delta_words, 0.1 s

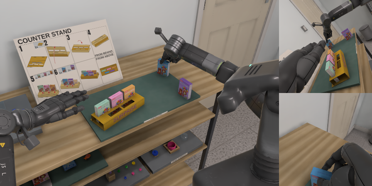R 121 606 1062, -41 85 34, 63 0 77, 4, tips 15 33 124, 16 61 125, 6 44 71, -10 40 63, -21 40 57. L -222 548 565, 30 87 38, -54 48 -68, 30, tips 55 -104 75, 27 -143 97, 4 -153 102, -17 -142 101, -40 -121 88. Base. Camera 697, 0 60 80, 100 0 0

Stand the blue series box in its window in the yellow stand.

R left 5 up 15 near 12 ccw 3 close 4t501511497i502489497m500500498r500500498l500500499 L right 0 close 1i500500500m500500500r499497496l499498497 B500500500
